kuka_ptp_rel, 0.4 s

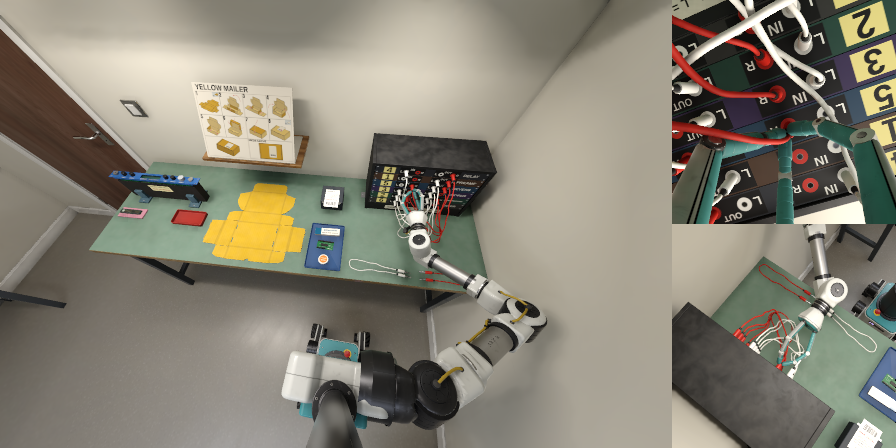R joints 71 57 -97 104 -27 -49 71, 774 -248 1037, 99 3 -12, 8 65 76, 1, tips 0 -2 200, 12 3 198, -4 4 201. Torso joints 350. Base. Camera 69 -1 1859, 50 9 -86, 16 -99 -1

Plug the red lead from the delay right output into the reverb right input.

PTP_REL {A1 1.17, A2 4.61, A3 -1.31, A4 5.78, A5 0.89, A6 1.45, A7 -0.76}
GRIP(9.4)
SET_thumb({thumb_x 0.0, thumb_y -34.3, thumb_z 9.6})
SET_index({index_x 25.8, index_y 14.0, index_z 11.1})
SET_middle({middle_x -36.1, middle_y 21.1, middle_z 13.8})
